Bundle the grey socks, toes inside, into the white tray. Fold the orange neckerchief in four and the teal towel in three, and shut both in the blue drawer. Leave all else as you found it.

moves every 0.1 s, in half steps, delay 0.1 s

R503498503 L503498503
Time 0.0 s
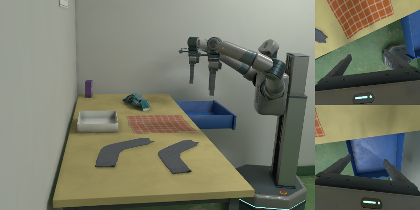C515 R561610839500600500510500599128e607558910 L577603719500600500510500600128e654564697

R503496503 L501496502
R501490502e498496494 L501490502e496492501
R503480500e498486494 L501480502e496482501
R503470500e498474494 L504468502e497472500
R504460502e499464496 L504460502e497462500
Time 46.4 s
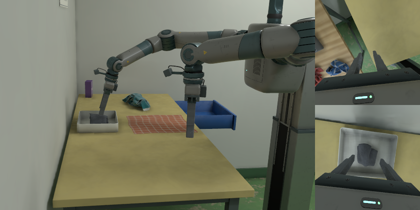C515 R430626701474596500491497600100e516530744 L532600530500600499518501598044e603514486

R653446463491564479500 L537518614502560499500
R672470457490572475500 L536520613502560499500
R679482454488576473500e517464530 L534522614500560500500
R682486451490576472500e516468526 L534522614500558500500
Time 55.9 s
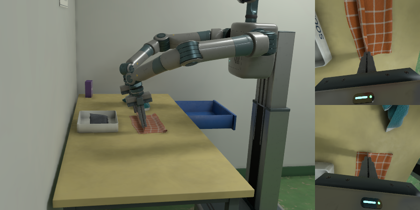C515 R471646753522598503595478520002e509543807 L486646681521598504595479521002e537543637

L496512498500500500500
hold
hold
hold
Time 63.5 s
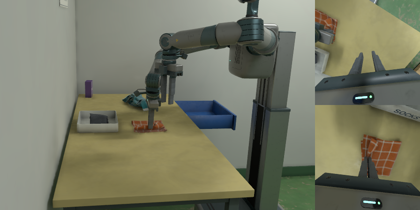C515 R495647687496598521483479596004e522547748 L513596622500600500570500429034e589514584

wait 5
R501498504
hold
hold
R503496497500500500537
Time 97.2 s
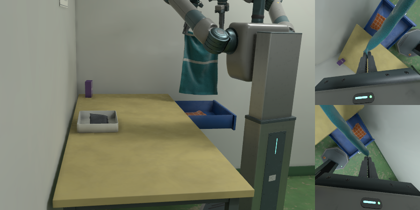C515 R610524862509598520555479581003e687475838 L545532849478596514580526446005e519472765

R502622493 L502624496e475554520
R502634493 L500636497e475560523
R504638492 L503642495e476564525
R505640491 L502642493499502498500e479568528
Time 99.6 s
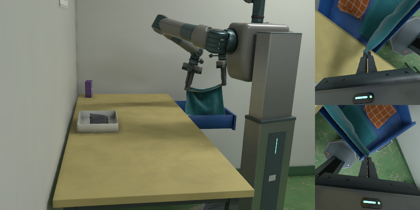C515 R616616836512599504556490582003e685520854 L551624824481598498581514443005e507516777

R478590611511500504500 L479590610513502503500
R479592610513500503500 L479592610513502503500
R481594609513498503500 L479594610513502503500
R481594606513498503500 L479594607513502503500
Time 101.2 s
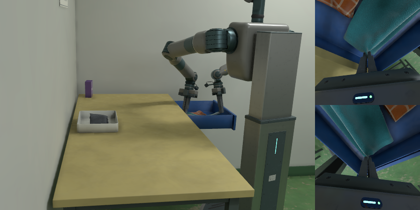C515 R617665830518595473557512581003e678557851 L551668823485593468583495445005e524555786

R510554443473502496500 L512534439472498500500
R508540460481502495500 L507524455480498501500
R504522476 L505512475488500502500
hold
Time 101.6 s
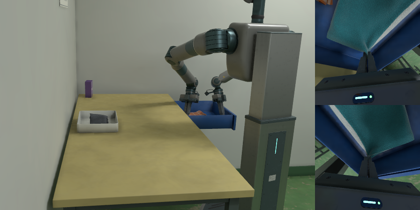C515 R619673822519590461559521578003e677565848 L552673815485588456584488447005e528561787

L502500493497500500500
hold
hold
L499498498
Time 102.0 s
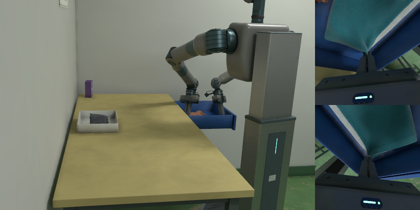C515 R619673822520590461559521578003e677566848 L553673814485588454584487447005e529562787

hold
hold
R502498499 L499498498
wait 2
R502496499500500500531 L500498497500500500529
R500494497 L500496497
R500490497 L500494497
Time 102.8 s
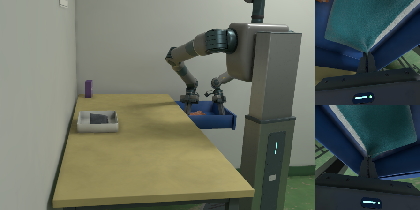C515 R619673822520590461559521578021e677566848 L552673814485588454584487447029e529562787

R499484496 L501490494502500499500
R497462497 L501488494
R496436501e507460512 L503482495
R492410506e508444516 L509466498
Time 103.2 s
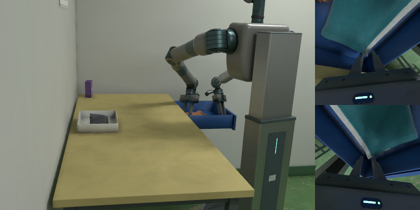C515 R619670822520590461559521578034e678563849 L553672814485588455584487447034e527560786

R493396514501502502500e512434518 L513444500
R504396527503508503500 L518428503
R521406545508518504500 L521420503
R547430567515534506500 L521420503
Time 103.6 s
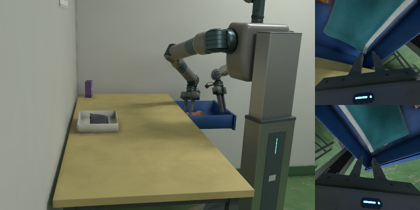C515 R618654825518591462560521577034e683552852 L555664814485588455584487447034e525554787

R570456585522548508500 L521420503e496448508
R586476598526558510500 L518418503504500499500
R592486606527562511500 L518414503509500498500
R594488609529562513500e644472470 L517410504516500494500
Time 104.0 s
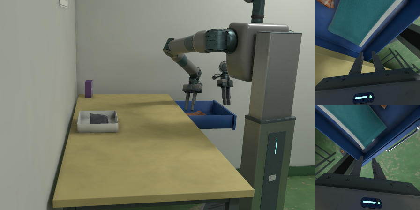C515 R629647838505595470577516562034e705545851 L558651816485589456583487446034e523544788

R594490609530562511500e636474464 L514406504522500492500
R591496604530562511500e620480461 L511402504525500490500
R583506598529560510500 L511400504528500490500
R566532583523548509500 L511400504528500490500e450420464
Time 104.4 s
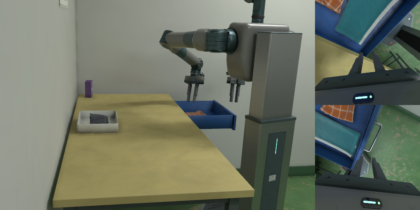C515 R644647856491599486593514534034e726541845 L560636817489594467583491445034e515531784

R546562566515530506500 L512400505528500490500e453422461
R526590544 L512400505528500490500e457424460
R511604530504506499500 L511400507528500490500
R501608520 L509402505528500490500
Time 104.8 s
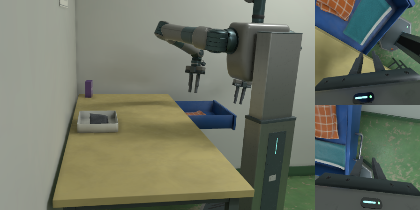C515 R651657867486599496597515519034e728547843 L562621818494598483583495444034e507518777

R500604516 L510408502528500490500
R499584511 L510424502522500492500
R498560507 L508444501516500494500
R498532504 L506466501
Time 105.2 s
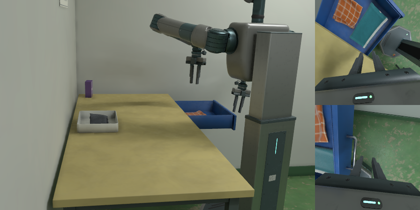C515 R651673869486599497597514518034e723555843 L564607819499600497582500443034e502510771

R498514501
L500494497502500499500
hold
R500498497
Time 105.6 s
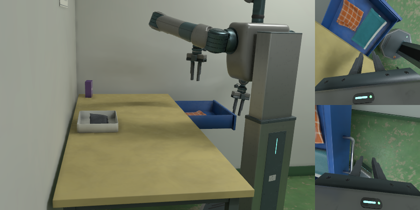C515 R651676870486599497597514518034e722557843 L565604819500600500582500443034e501509770

hold
hold
R492498496
R482496494
R463496489
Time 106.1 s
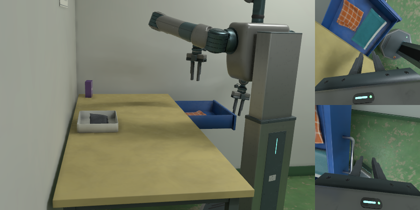C515 R651676870486599497597514518034e722557843 L565604819500600500582500443034e501510770

R445494486
R424496483e440508518
R407496481e424510521
R384496476501498502500e411514521
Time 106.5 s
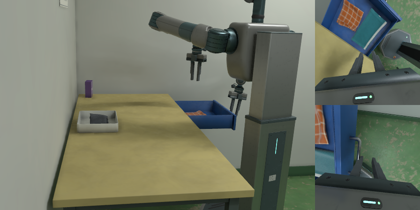C515 R644676868487599497598513517032e715557846 L565604819500600500582500443034e501510770

R361496472e393520521
R351496470e389522516
R347496468e381522512
R347496468e381524507
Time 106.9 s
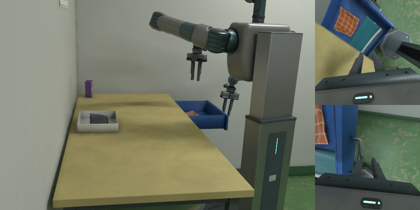C515 R625676865488599498598512518032e698560849 L565604819500600500582500443034e501510770

R348496467e378524502
R348496467e375524496
R347496465e375524489
R347496465e372524483 L497498497
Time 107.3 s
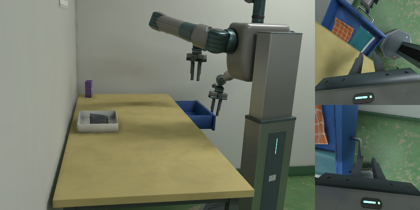C515 R603675861488599498598512518032e679563849 L565604819500600500582500443034e501510770

R349496464e374524476
R354496464e378522471
R366496465
R381496468
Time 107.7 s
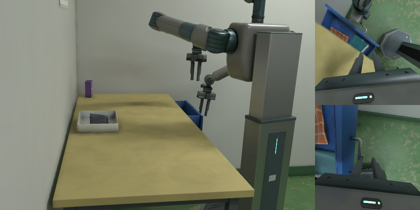C515 R582675858488599498598512518032e660566846 L565604819500600500582500443034e501509770

R395496470499498506500
R405496472
R413496473
R427496474
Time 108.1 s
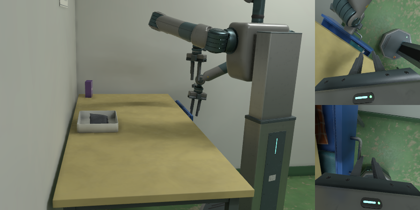C515 R569675855488599498598512518032e650567842 L565604819500600500582500443034e501509770

R444496479
R464496481
R476496483
hold
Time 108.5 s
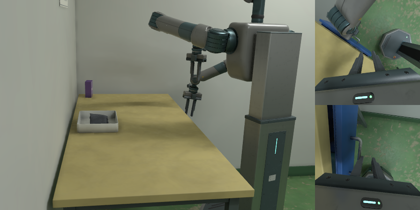C515 R560676854488599498598512518032e643569839 L564604819500600500582500443034e501509770

hold
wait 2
R485496484
R479496484
R475496482
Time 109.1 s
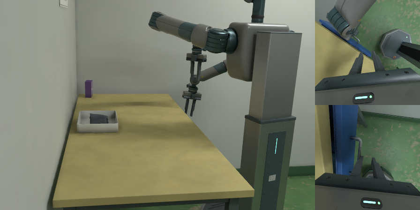C515 R560676854488599498598512518032e642569838 L565604819500600500582500443034e501509770

R472496482
R472496482
R472496482
R472496482
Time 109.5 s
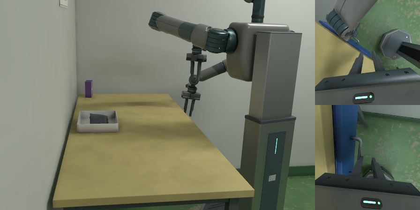C515 R558676853488599498598512518032e640569837 L565604819500600500582500443034e501509770

R472496482497498505500
R472496482
R472494482
R469494481
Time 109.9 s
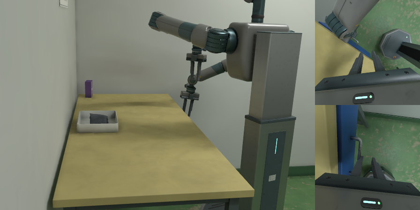C515 R556676853487599498598513517032e638570836 L565604819500600500582500443034e501509770

R466494481
R462494479498496507500
R499498498500500500500
R500498497
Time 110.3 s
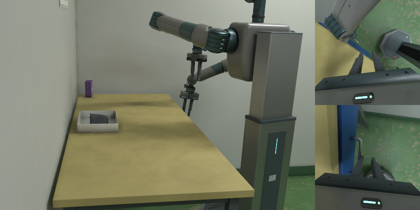C515 R556675853488599498598512518030e637570835 L565604819500600500582501443034e501509770

hold
hold
hold
hold
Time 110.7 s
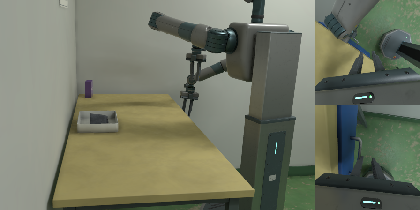C515 R556675853489599498598511518033e637569836 L564604819500600500582500443034e501510769

R506494498500500503537
R526488500498500504500
R556472506498498507500
R563448505
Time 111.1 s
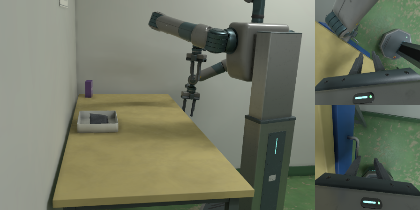C515 R561676854489599498598511518069e642569838 L565604819500600500582500443034e501510770

R585414503500498503500
R590392496501500494500
R578372488501500489500
R568364485501500486500
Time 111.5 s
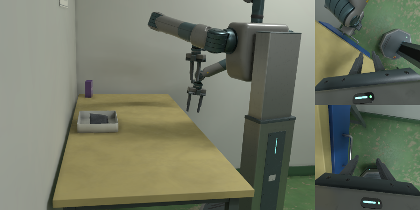C515 R571663854488599498598512519070e658557848 L564604819500600500582500443034e501509769

R561362483501500486500
R556368483501500486500
R545392486500500487500
R534420488500500490500
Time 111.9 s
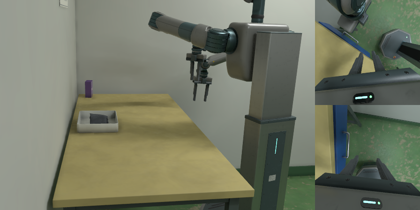C515 R581642852495600500598505519070e665542852 L564604819500600500582500443034e501509770

R519454492
hold
hold
R503496497
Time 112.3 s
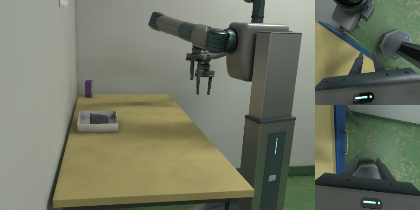C515 R584634851498600500598502518070e666539852 L564604819500600500582500443034e501509770

hold
hold
hold
hold
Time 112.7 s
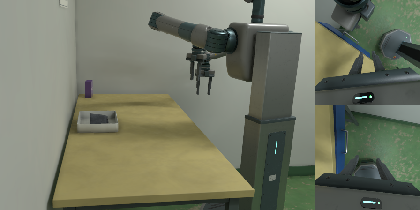C515 R584634851498600499598502518070e666539852 L564604819500600500582500443034e501509770

hold
hold
hold
hold
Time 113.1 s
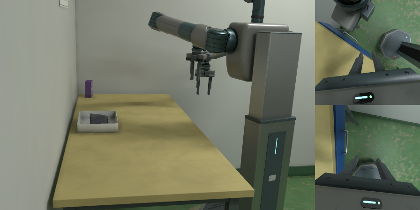C515 R584634851498600499598502518070e666539852 L564604819500600500582500443034e501509770

done
